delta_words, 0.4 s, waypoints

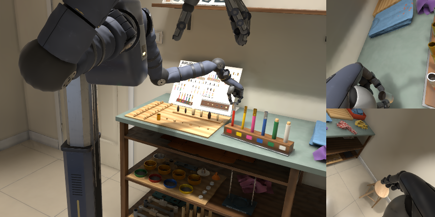R 88 62 598, 0 100 0, 100 0 -9, 96, tips 15 -12 123, 21 106 124, 4 106 125, -13 107 122, -28 104 102. L 395 501 1563, 0 100 1, -100 0 -8, 7, tips 15 -31 124, 16 -62 125, 7 -45 67, -10 -42 59, -22 -40 54. Base. Camera 643, 1 33 94, 100 -3 0

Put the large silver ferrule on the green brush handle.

R right 0 L right 50 up 35 near 83 cw 5 close 7t501496499i501504499m500500500r500500500l500500499 B500500500
